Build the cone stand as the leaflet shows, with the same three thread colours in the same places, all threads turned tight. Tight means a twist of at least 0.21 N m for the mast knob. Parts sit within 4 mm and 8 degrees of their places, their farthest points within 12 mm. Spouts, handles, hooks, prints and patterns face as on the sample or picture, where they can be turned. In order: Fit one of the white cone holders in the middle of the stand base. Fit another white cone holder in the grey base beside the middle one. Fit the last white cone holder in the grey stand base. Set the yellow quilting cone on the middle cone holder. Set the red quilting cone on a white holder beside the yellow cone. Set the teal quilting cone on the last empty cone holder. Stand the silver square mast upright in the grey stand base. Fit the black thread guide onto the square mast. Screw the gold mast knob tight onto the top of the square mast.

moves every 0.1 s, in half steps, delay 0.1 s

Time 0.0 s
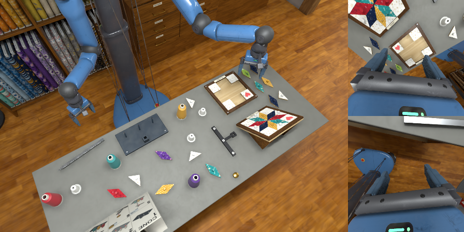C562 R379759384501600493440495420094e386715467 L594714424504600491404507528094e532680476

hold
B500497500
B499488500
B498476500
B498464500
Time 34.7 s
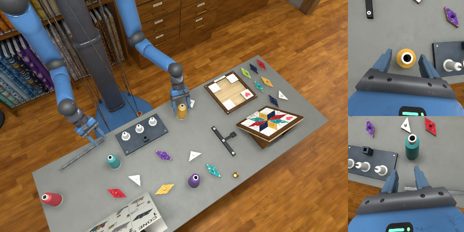C562 R408752347547581464439499421044e345715440 L511762399517583447405500469067e445714488

hold
L500500500500500500493
hold
L500498500500500500493
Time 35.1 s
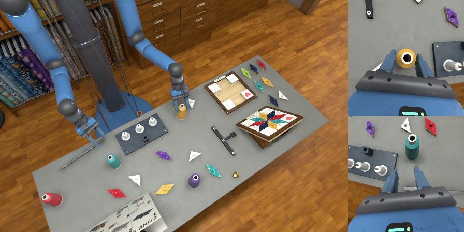C562 R408752347547581464439499421044e345715440 L511762399517583447405500469053e445714488

hold
L500498500500500500493
hold
hold
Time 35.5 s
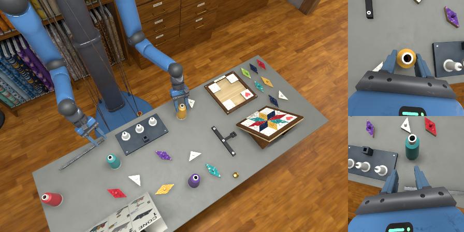C562 R408752347547581464439499421044e345715440 L511762399517583447405500469048e445714488

L498488499
L493468498
L479450491500506500500
L457440481498512501500
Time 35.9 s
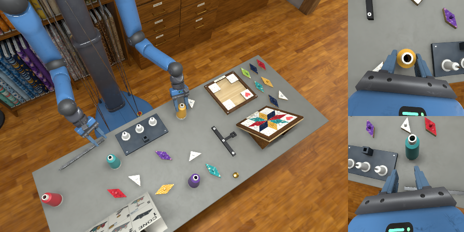C562 R408752347547581464439499421044e345715440 L509757399517583447405500469048e445714488

L436440470498516501500
L420448464500520500500
L413454462500522500500
L413456462500526500500
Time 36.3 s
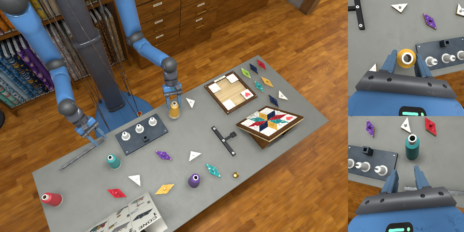C562 R408752347547581464439499421044e345715440 L497746393511583446402500480048e443714488

L412458460501530502500
L410464460499530502500
L408472461498528501500
L405482462500526500500
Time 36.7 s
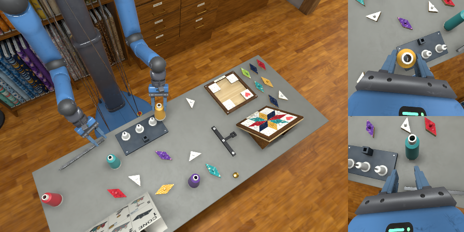C562 R408752347547581464439499421044e345715440 L477738385499583444400500501048e442714485

L405492462500522500500
L409502465499518502500
L428512472499514502500
L454524484500510500500
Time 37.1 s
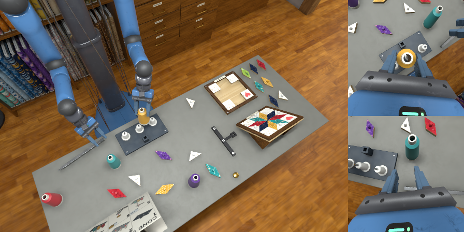C562 R408752347547581464439499421044e345715440 L454736376489583445402500519048e440713481

L477522492
L493512498
hold
hold
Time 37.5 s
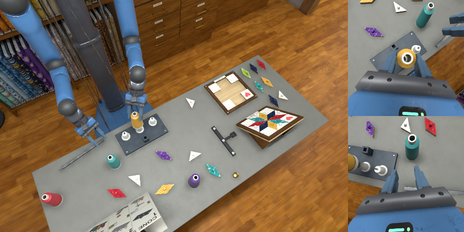C562 R408752347547581464439499421044e345715440 L450740374488583446403500522048e440713481

hold
L501506502
L501514504
L501522504
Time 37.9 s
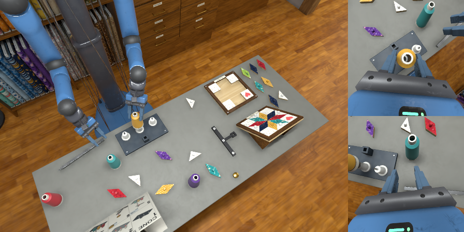C562 R408752347547581464439499421044e345715440 L450741374488583446403500522048e440713481

L501526502
L500530500
L498534501
L499534502
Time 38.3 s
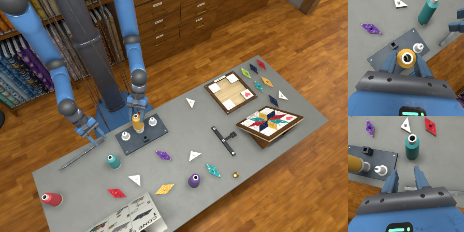C562 R408752347547581464439499421044e345715440 L450749374488583446403500522048e439714483

L501534502
L500528500
L500520500
L501516502
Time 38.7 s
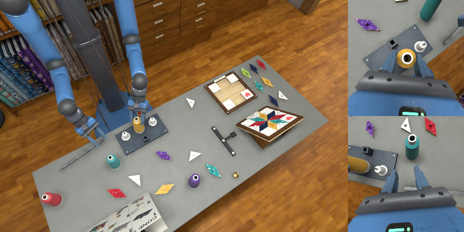C562 R408752347547581464439499421044e345715440 L450755374487583446403500522048e439714484

L500512500
hold
hold
hold
R500500500500500500530 L501502502500500500515
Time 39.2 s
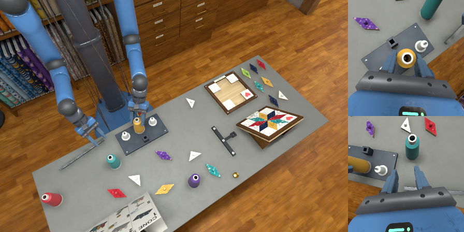C562 R408752347547581464439499421044e345715440 L450757374488583446402500522048e439714484

hold
hold
hold
hold
L500500500
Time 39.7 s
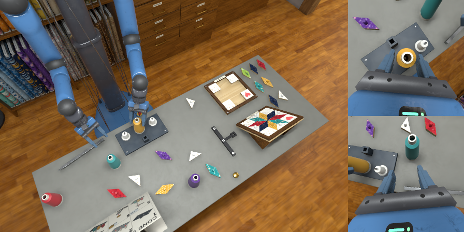C562 R408752347547581464439499421067e345715440 L450757375488583446403500522063e439714484

hold
hold
R491498490500502500500 L501486502
R477496471500506500500 L502462508
R464492452500512500500 L512442513
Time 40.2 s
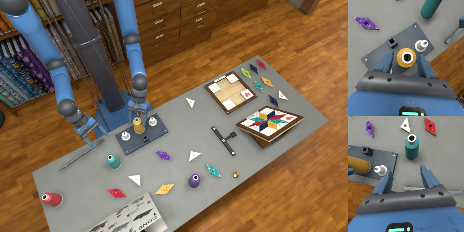C562 R407752347546581463439499421074e345715439 L450756375488583445403500522063e439714484

R451490435500516500500 L530428512502496499500
R444488424500516500500 L552424507500492500500
R441488421500516500500 L569428502499490498500
R441488421500518500500 L579432501499488498500
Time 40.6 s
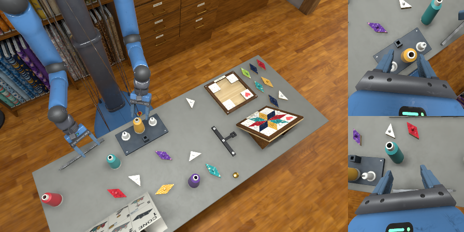C562 R395749331542580458430500429074e348714430 L459739377490583445402500518063e441713481

R441488421500518500500 L583434500499488498500
R441488421500518500500 L582436498499488498500
R439488421498518501500 L582436498499488498500
R438486419498518501500 L583434500499488496500
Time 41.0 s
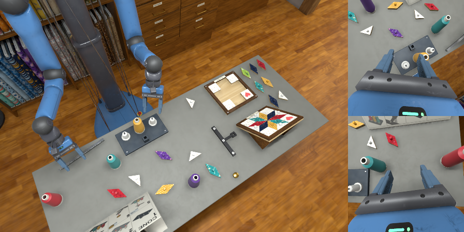C562 R384747316537581454422500437074e348713420 L475726377495583444401502510063e446712475

R439486421500518500500 L581434501499488496500
R439488421500518500500 L581436499499488498500
R439488421498518501500 L582438498499486498500
R442490425498518501500 L583436500501486498500
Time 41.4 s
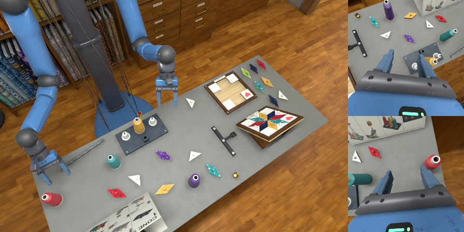C562 R370745298531580449414501448074e347709407 L493712377502582443400503501063e456707466

R446496430500516500500 L581436501501488498500
R455506442500514500500 L581436501499488496500
R471518462 L583436500499488496500
R485520483498504501500 L583434500499488498500
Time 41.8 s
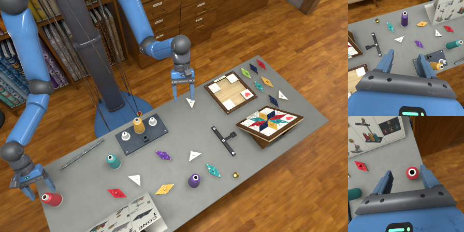C562 R357745281525580445408501460074e344702393 L513696376510582444401506490063e470697456

R495508495 L581434501499488498500
L582436502499488496500
L582436502499486496500
L583434500499486498500
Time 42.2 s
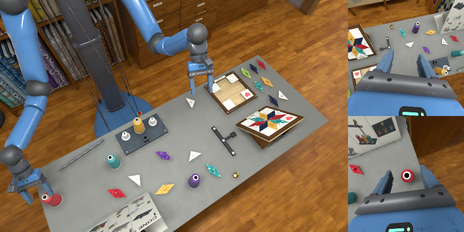C562 R356747280524580445408500461074e344702393 L532682376517582445402507481063e482686450

L581434499499488498500
L579436501499488496500
L577440502499488496500
L565448501499490498500
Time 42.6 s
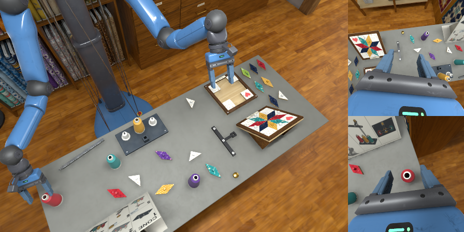C562 R356747280524580445408500461074e344702393 L550667376523581446404508472063e494672446

L548458501499492498500
L532474502
L513488501499498498500
hold
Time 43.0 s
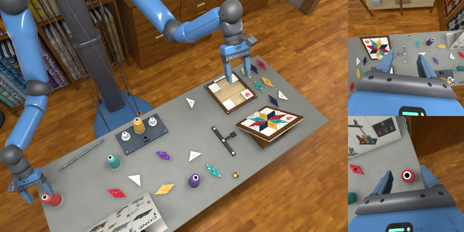C562 R356747280524580444408500461074e344702393 L559660376526581447406509468063e498665445

hold
R500500500
hold
R500502500
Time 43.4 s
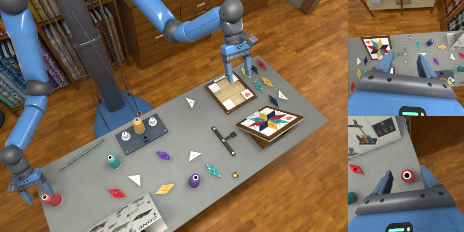C562 R356747280524580445408500461074e344702393 L559660376527581447406510467063e498665445

R500512500
R501526502
R501540502
R500546500
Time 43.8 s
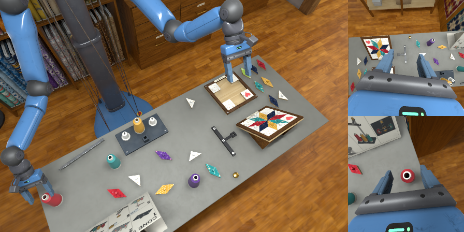C562 R356751280524580444408500461074e344702393 L559660376527581447406510467063e498665445

R498542501
R498536501
R500528500
R501518502
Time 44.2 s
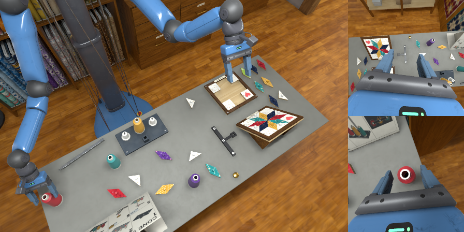C562 R356759280524580445408500461074e344702392 L559660376527581447406510467063e498665445

R501508502
hold
hold
R498500501501500502493
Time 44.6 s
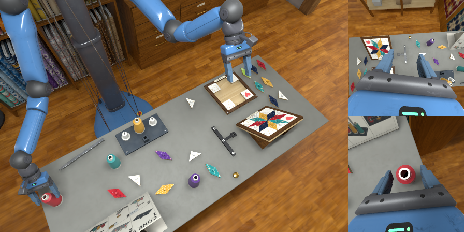C562 R356762280524580445408500461074e344702392 L559660376527581447406510467063e498665445

hold
hold
hold
R501498502500500500493
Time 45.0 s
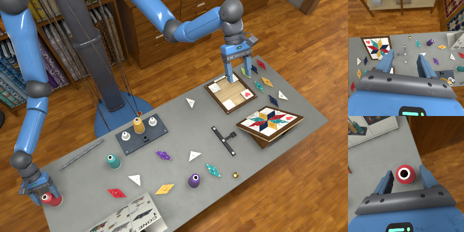C562 R356762280523580445408499461067e344702391 L559660376527581447406510467063e498665445

R501498502500500500493
R500500500500500500493
R500500500500500500493
R500498500499500498493
